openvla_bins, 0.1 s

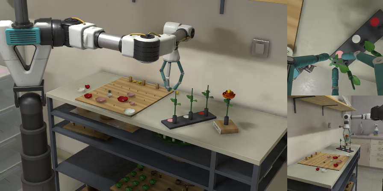R 132 -38 2048, -1 92 39, 68 30 -67, 32, tips 0 -22 199, 20 12 199, -19 11 199. Base. Camera 927, 1 -92 -39

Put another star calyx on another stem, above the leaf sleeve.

141 125 120 128 128 128 43 128 128 128 128 128 128 128 128 128 128 128 128
